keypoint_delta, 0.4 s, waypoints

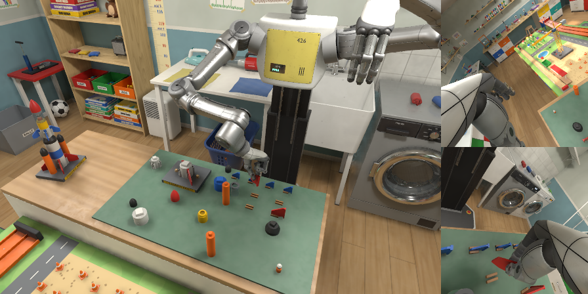R 128 730 796, 7 98 -18, 92 1 39, 0, tips 17 41 134, 18 56 136, 7 49 67, -11 47 60. L 312 235 625, 0 100 0, 39 0 92, 104, tips 9 10 133, 25 -112 135, 6 -113 135, -11 -113 131. Base. Camera 830, -1 59 81, 100 1 0

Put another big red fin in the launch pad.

R443490541478500506481499488t501511496i502488495m500500500r500499500 L499500501500500499500500499 B500500500
